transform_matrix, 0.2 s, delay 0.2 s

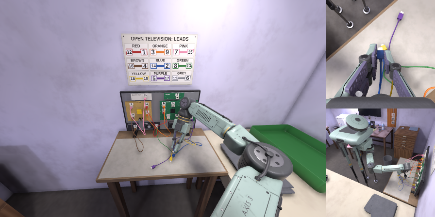R 687 -97 97, -34 29 -89, 65 76 0, 13. Base. Head -3 27. Camera 247 -5 559, 89 -5 -45, -5 -100 0
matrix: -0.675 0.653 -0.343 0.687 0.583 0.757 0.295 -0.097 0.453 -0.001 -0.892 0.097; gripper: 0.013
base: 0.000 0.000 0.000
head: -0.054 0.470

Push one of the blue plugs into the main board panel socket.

matrix: -0.699 0.567 -0.435 0.676 0.482 0.824 0.299 -0.098 0.528 -0.001 -0.849 0.100; gripper: 0.000
